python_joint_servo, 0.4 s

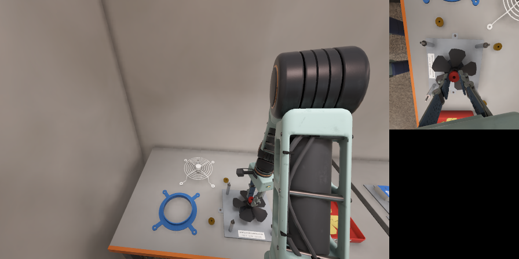R joints -6 29 -18 124 18 29 47, 420 -65 925, 0 0 -100, 95 30 0, 27. Torso joints 422. Base. Camera 7 144 1574, 81 9 -58, 11 -99 0
arm.servo_j([-0.107, 0.514, -0.313, 2.158, 0.311, 0.511, 0.820])
arm.gripper.move(0.027)
torso.move(0.422)
base.move(0.000, 0.000, 0.000)

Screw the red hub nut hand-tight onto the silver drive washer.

arm.servo_j([-0.322, 0.571, -0.562, 2.152, 0.548, 0.569, 1.593])
arm.gripper.move(0.019)
